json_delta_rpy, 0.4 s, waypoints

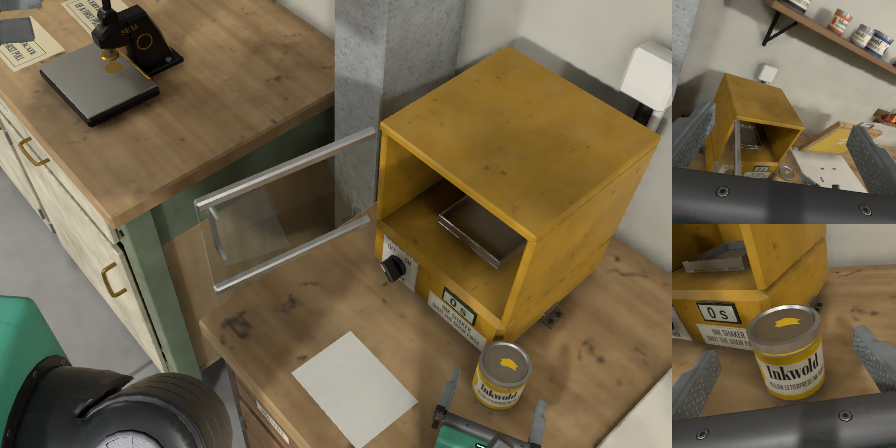R 321 -601 86, 93 -32 -17, -32 -95 -1, 110. L 446 -59 585, 34 -94 -7, -89 -35 30, 110. Camera -135 -410 983, 64 5 -77, 7 -100 0

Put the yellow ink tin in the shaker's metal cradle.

{"right": {"position": {"x": 14.9, "y": -5.2, "z": -15.3}, "rotation": {"roll": 0.0, "pitch": 0.0, "yaw": -0.1}}, "left": {"position": {"x": 0.0, "y": -0.2, "z": 0.0}, "rotation": {"roll": 0.0, "pitch": -0.1, "yaw": 0.0}}}
